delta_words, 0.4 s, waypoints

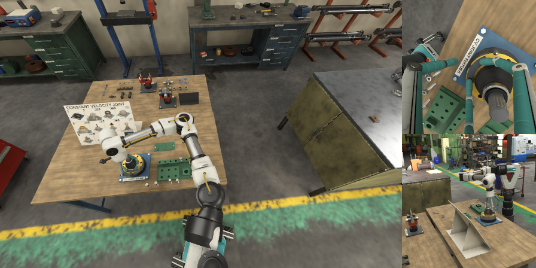R -434 901 324, 2 98 -21, -10 22 97, 51, tips 0 -32 200, 27 16 200, -27 16 200. Base. Head -76 56. Camera 987, 0 83 55, 100 0 0

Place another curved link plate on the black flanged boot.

R right 2 up 45 away 2 cw 1 open 1t500500500i500499500m500500500 B500500500
